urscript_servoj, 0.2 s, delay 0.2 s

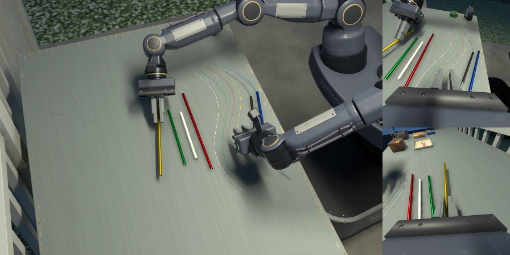R joints 11 75 9 22 30 70 92, 764 -138 39, 32 79 -53, 92 -38 0, 8. L joints -1 50 1 74 38 63 70, 575 25 63, -3 -81 -59, -100 4 0, 15. Torso joints 395. Camera 1057 714 1196, -25 -54 -80, -90 44 -2
servoj([0.1883, 1.3139, 0.1607, 0.3769, 0.5283, 1.2265, 1.6012]) # right
rq_move(236) # right
servoj([-0.0199, 0.8655, 0.0117, 1.2842, 0.6621, 1.1073, 1.2265]) # left
rq_move(219) # left
set_torso([0.395])

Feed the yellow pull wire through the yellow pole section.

servoj([0.2007, 1.2869, 0.1652, 0.4259, 0.5306, 1.2195, 1.5797]) # right
rq_move(237) # right
